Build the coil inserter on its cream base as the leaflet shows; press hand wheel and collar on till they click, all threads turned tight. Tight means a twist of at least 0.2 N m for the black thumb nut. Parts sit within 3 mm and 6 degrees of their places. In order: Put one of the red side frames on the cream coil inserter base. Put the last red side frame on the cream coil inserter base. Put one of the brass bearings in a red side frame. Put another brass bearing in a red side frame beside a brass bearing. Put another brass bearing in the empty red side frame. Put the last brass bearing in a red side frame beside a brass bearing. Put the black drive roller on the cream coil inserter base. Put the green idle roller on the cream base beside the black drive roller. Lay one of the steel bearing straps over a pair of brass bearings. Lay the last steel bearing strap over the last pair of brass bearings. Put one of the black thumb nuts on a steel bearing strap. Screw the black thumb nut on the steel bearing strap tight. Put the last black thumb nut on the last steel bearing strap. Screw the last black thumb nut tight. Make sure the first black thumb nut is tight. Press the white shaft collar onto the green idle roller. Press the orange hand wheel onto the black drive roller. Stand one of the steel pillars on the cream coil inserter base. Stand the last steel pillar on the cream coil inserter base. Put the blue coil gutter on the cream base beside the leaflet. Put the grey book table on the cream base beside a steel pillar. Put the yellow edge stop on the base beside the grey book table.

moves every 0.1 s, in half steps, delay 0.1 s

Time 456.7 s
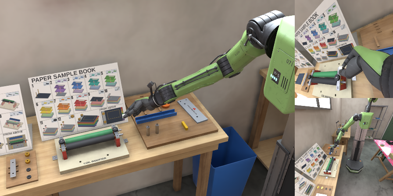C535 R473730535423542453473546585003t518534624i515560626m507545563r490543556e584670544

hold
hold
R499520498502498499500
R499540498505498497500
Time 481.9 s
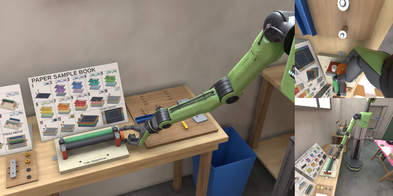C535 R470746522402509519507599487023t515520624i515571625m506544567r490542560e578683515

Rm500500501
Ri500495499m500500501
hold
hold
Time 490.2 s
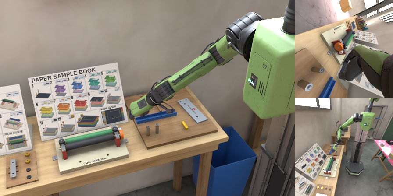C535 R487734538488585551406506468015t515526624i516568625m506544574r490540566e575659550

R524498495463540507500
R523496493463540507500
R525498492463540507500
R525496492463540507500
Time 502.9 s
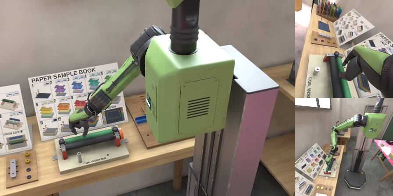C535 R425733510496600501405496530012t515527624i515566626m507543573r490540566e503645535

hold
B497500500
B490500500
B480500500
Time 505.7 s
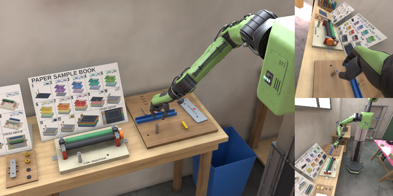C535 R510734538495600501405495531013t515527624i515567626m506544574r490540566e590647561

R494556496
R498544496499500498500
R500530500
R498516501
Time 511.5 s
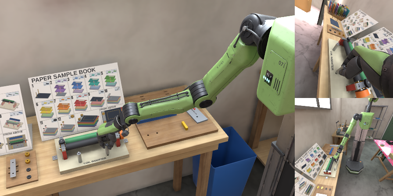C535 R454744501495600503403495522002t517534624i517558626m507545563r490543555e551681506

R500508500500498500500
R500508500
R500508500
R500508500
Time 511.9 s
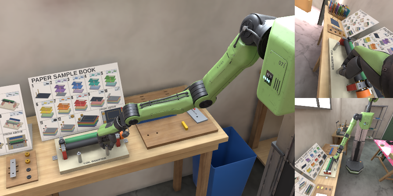C535 R454745501495600503402495522002t517534624i517558626m507545563r490543555e551681506

R500506500
hold
hold
R502500499
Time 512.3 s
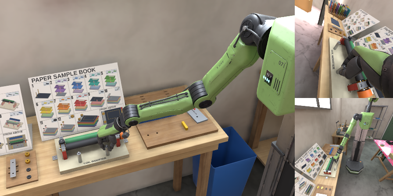C535 R454747501495600502402495521002t517534624i517558626m507545563r490543555e551681506

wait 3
Rt502515495i502484494
Rt501500500i500499500
Rt500499500i500501500
R500500500t500498500i500503500
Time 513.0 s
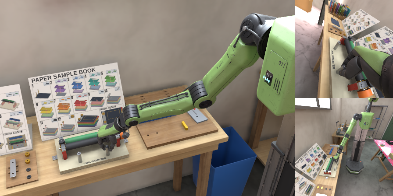C535 R454747501495600502402495521005t517532624i517559626m507545563r490543555e551681506

Rt500497499i500503499
Rt499495500i499506500m500500502r500499502
Rm500501504r500499505
Rt499498501i499503500m500500506r500499505
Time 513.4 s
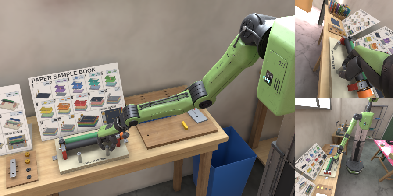C535 R454747501495600502402495521011t516528624i516565626m507545564r490543557e551681506

R500492500m500499504r500499505
R500480500501500502500m500497505r500499505
R500462500i499500500m500498504r500499504
R502444499503502501500r500499503
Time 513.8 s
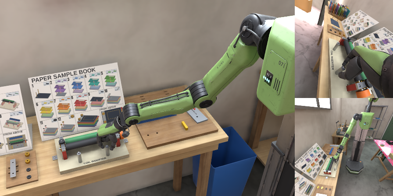C535 R454744501495600503403494521013t515527625i516566626m507543571r490541564e551681506

R501438497503502501500m500500502
R501446497503502501500m500501502
R500464500
R500482500
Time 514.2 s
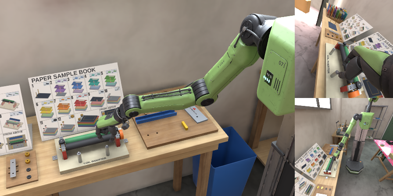C535 R454733501494600505403493523013t515527625i515567626m507543574r490540566e553681509

hold
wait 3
Rt499499500i500502500m499500501
Rt499491502i500511502m499501512
Rt499477502i502524502m498513534
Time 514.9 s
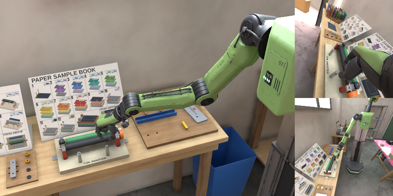C535 R454731501494600505403493523013t515527625i515567626m506543574r490540566e553681510

Rt500468499i506531499m498544546
Rt501471497i508524497m499557536
Ri506515496m502546515
Ri503507498m502524501
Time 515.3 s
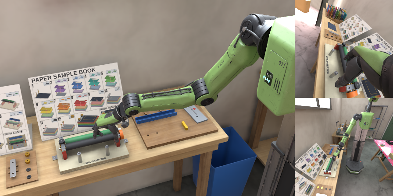C535 R454731501494600505403493523068t515500626i519596627m504570619r490540566e553681510

hold
hold
hold
hold
R513490523500506500500t500512501i500493501m500492500
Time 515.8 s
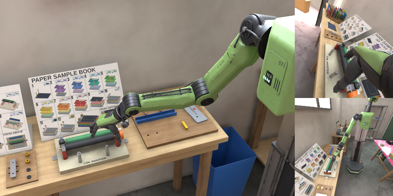C535 R454731501494600505403493523096t515488623i523606624m506606625r490540566e553681510

R530480548500516500500t500517501i500488501m500487500
R546480578497532499500t499516501i500486501m500487501
R556488593495544498500t499514500i500488500m500487500
R558494598495552498500t500514500i500488500m500488500
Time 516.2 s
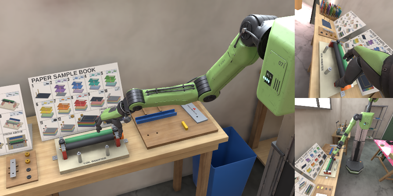C535 R459729509495600505406493534075t515504624i523594625m506594625r490540566e557680517

R556496593495554498500t500511500i500489500m500488500
R555500591497556499500t500504500i500489500m500489500
R554502589500556500500t500502500i500495500m500495500
R555504591502554499500t500498500i501500500m501500500
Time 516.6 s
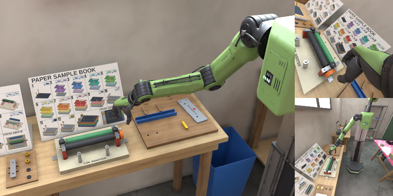C535 R470728527497600503422495563049t515517624i523581626m506581625r490540566e564675530

R555508591504554500500t501508499i500497499m500497499r500500499
R556512589507548501500t500502500i500498500m500498500r500500501
R552514581508540503500t501509499i499494499m500495499r500500499
R543514570508528503500t500498500i500500501m500500501r500500501
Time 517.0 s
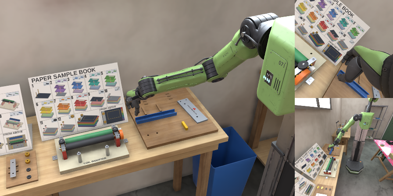C535 R483730547498600506456493589039t515521624i524575625m506575625r490540565e567671538

R532514553507516501500i500501500
R519508531504508500500
hold
hold
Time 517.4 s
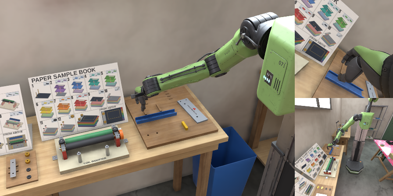C535 R490733559498599511469489594040t515520624i523575625m506575626r490540566e570668542

hold
hold
B499500500
B490500500
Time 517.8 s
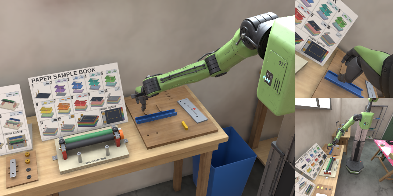C535 R490733559498599511469489594041t515519624i523575625m506575626r490540566e570668542

B475500500
B461500500
B457500500
B462500500
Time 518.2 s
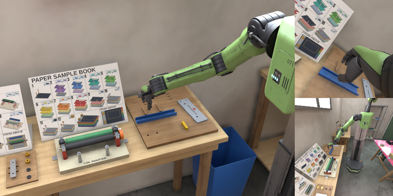C535 R497733561499599511469489594041t515519624i523575625m506575626r490540566e578668545

B477500500
hold
hold
hold
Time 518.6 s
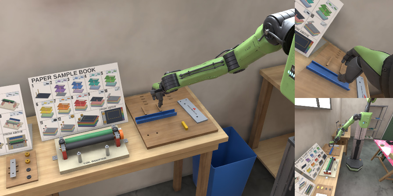C535 R509732565498599511469489594041t515519624i523575625m506575626r490540566e589668548

hold
hold
hold
hold
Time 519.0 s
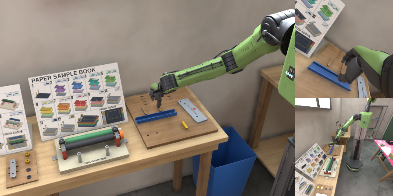C535 R508732565498599511469489594041t515519624i523575625m506575626r490540566e588668548

hold
hold
hold
R501522502496500500500
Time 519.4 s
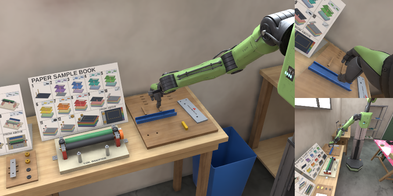C535 R508733565498599511469489594041t515519624i523575625m506575626r490540566e588668548

R499546503493498499500
R498566501490498498500
R498568501490498498500
R500562500490498498500
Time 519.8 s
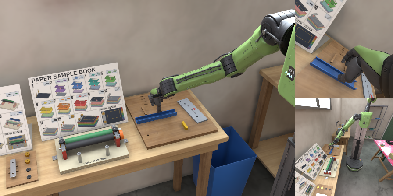C535 R508743565499600506468494595041t515519624i523575625m506575626r490540566e587671545

R500550500493498499500
R500536500494500501500
R500524500496500500500
R500514500
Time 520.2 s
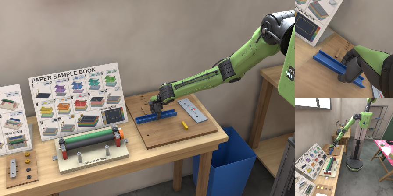C535 R508752565500600501468499595041t515519624i523575625m506575626r490540566e585674540

hold
hold
hold
R501496502
R502496504
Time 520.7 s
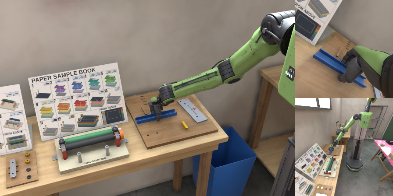C535 R508754565500600500467500595041t515519624i523575625m506575626r490540566e584674539

hold
R502500499500500500500
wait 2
Rt500503500i500497500m500495499
Rt500504500i500496500
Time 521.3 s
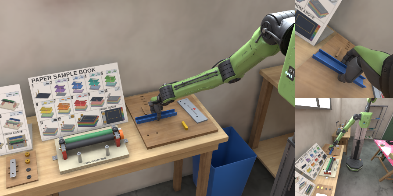C535 R508753565500600500467500595041t515519624i523575625m506575626r490540566e584674539

Ri500496501m500495500
Rt500503500i500496500m500496500
Rt500503500i500495500m500496500
Ri500494500m500495500
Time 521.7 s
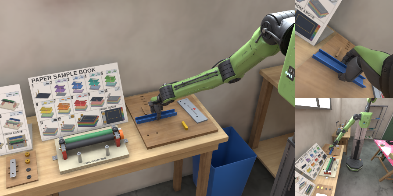C535 R508753565500600500467500595032t515523624i523571626m506569625r490540566e584674539

Rt500498500i500495500m500501500
Rt500505499i500497499m500497499r500500499
Rt501514497i499495498m500494497r500500497
Rt501520495i499491497m500490496
Rr500500497
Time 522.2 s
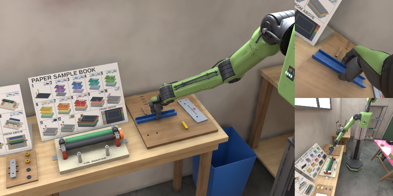C535 R508753565500600500467500595028t515524624i524567625m506568625r490540565e584674539

Ri499489497m500490497r500500497
R500498500r500500497
R500494500r500500497
R500488500503500501500
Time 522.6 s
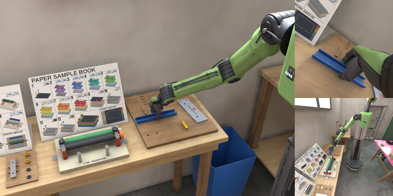C535 R508753565500600500467500595027t515525624i524567625m507567625r490541561e584674539

R500474500t501519495i499490497m499491497r500501497
R498458501507500501500
R496428502510502502500
R497406499514502502500t502519495r500501498
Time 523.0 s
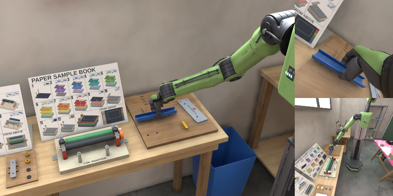C535 R508748565499600503467497594027t515525624i524566625m506567625r490541558e586673542

R502400490514502502500
R507414481512502501500
R509454469504502500500
R509492463496500500500
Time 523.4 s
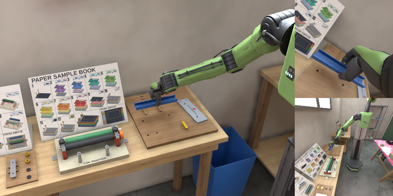C535 R508729564498599513469487594027t515525624i524566625m506567625r490542556e588667549

R504510471495500498500
hold
hold
hold
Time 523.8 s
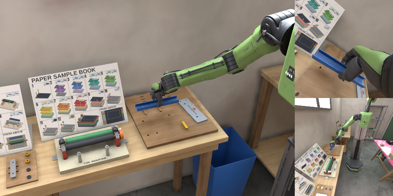C535 R509728559498599511469489595027t515525624i524566625m506567625r490542556e589668548

hold
hold
B502500500
B510500500
B521500500
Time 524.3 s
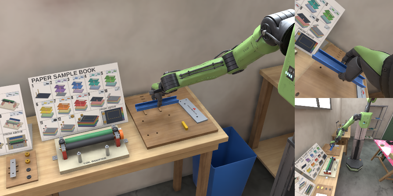C535 R509728559498599511469489595027t515525624i524566625m506567625r490542556e589669548

B533500500
B543500500
B552500499
B559500499
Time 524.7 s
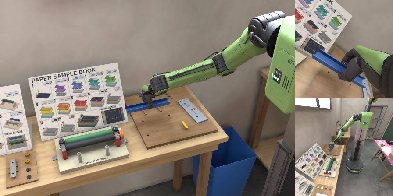C535 R495728555498599511469489595027t515525624i524566625m506567625r490542556e577669544

B564500499
B568500499
R499500498 B570500499
B571500500
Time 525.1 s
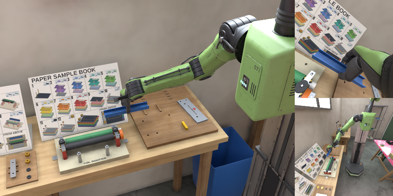C535 R470728547498599511469489595027t515525624i524566625m506567625r490542556e553669536

B568500500
B564500499
B558500499
B551500499
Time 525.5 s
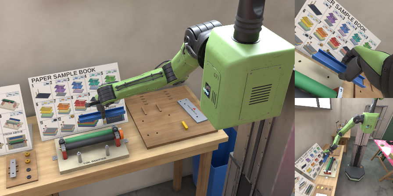C535 R443729538499599511470489595027t515525624i524566625m506567625r490542556e526669528

B542500500
B531500500
B521500500
hold
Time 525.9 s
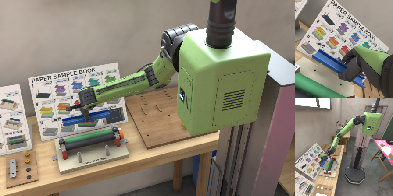C535 R427729533499599511470489595027t515525624i524566625m506567625r490542556e509669522

hold
hold
R503520501497500499500 B501500500
R497546499492498497500
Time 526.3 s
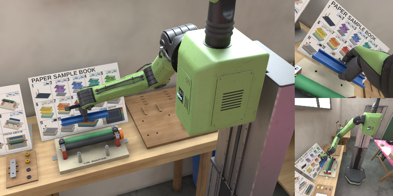C535 R427729533498599511470489595027t515525624i524566625m506567625r490542556e507669522

R496564497490498498500t503520495i498491498r500501500
R497566499490498498500
R503560501490500498500
R503548501493500499500
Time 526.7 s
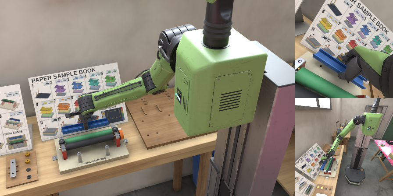C535 R426742533501600504469496595027t517525624i523567626m506567625r490543556e506672517

R503536501495498498500
R500526500
hold
hold
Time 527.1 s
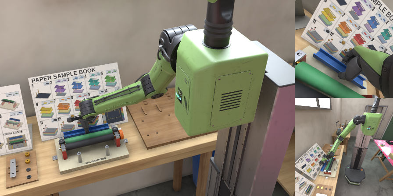C535 R427749533502600500468500595026t517526624i523568626m506567625r490543556e504674513

Rt500518494
hold
R500500500
R500500500501496502500
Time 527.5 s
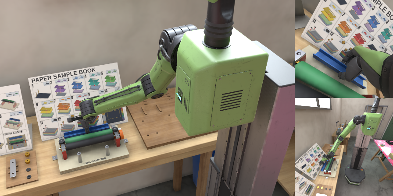C535 R427749533501600500468500595027t516525624i523567626m506567625r490543556e504674513

R502502499499492503500
R504504498499492503500
R502506499
R500508500
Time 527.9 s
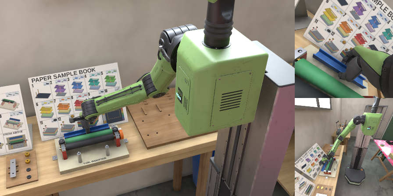C535 R427749533500600500464500593027t516525624i523567626m506567625r490543556e506674514

R500508500
R500508500
R500506500500500500500
R500506500
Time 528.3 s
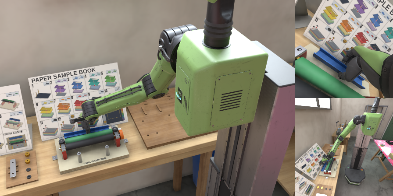C535 R427751533500600500464501593027t516525624i523567626m506567625r490543556e506675514

R500506500499500498500
hold
R500502500500500500500
hold
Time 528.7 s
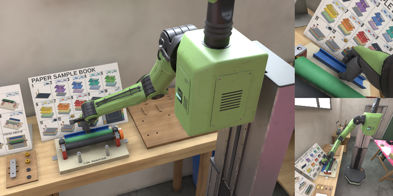C535 R427752533501600499464501593027t516525624i523567626m506567625r490543556e505675513

hold
hold
Rt500518495i500490497
R502500499
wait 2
Rt499514497i499493499m500493498
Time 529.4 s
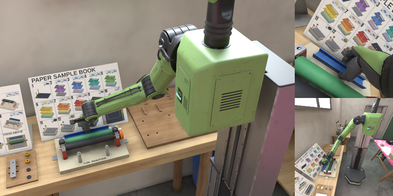C535 R427752533501600499464501593026t516525624i524567625m506567625r490543556e505675513

Rt500505499i500498499m500498499
Rt500499500i500501500m500501500
Rt500498500i500502500m500502500
Rt500497500i500503500m500503500
Rt500496500i500504500m500504500
Rt499496500i500505500m500505500r500498504
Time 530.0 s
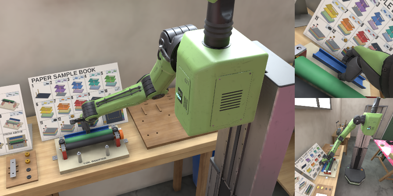C535 R427752533501600499464501593032t516522624i524570626m506569625r490543556e505675513

Rt499498500r500499505
R500498500r500499505
R499480498503500501500r500499505
R499458498505502502500i499500500r500499505
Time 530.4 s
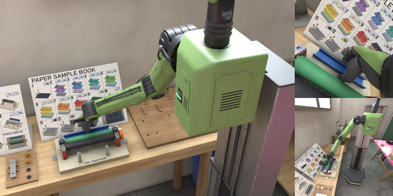C535 R427752533501600499464501593040t516519624i524575626m506574625r490542560e505675513

R499432498510502502500r500499504
R502420499512500503500
R501422497512500503500
R503440496510502502500
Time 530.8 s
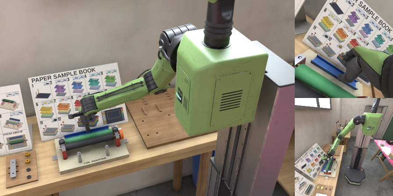C535 R427740533499600505464495593040t516519624i523575626m506574625r490540566e508671518

R501466497
hold
hold
R499500498
